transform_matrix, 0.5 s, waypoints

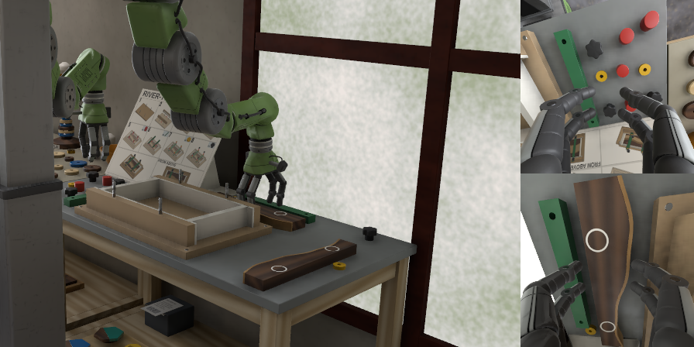R 578 -42 818, 10 0 -99, -99 6 -10, 70, tips 19 -43 146, 18 43 147, -18 43 146, -18 -43 146. L 380 430 892, 0 -1 -100, 26 97 -1, 34, tips 18 25 146, 18 -25 147, -18 -25 147, -18 25 147. Base. Camera -701 -1202 1333, 71 66 -24, 68 -73 4
right matrix: -0.059 -0.993 0.104 0.578 -0.998 0.059 0.000 -0.042 -0.006 -0.104 -0.995 0.818; gripper: 0.070; thumb: 0.019 -0.043 0.146; index: 0.018 0.043 0.147; middle: -0.018 0.043 0.146; ring: -0.018 -0.043 0.146
left matrix: -0.966 0.257 0.001 0.380 0.257 0.966 -0.007 0.430 -0.003 -0.006 -1.000 0.892; gripper: 0.034; thumb: 0.018 0.025 0.146; index: 0.018 -0.025 0.147; middle: -0.018 -0.025 0.147; ring: -0.018 0.025 0.147
base: 0.000 0.000 0.000

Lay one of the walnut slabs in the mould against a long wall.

right matrix: -0.060 -0.993 0.106 0.579 -0.998 0.060 0.000 -0.042 -0.006 -0.106 -0.994 0.801; gripper: 0.052; thumb: 0.019 -0.032 0.146; index: 0.018 0.033 0.146; middle: -0.018 0.032 0.146; ring: -0.018 -0.032 0.146
left matrix: -0.966 0.257 0.001 0.380 0.257 0.966 -0.006 0.431 -0.003 -0.006 -1.000 0.892; thumb: 0.018 0.025 0.147
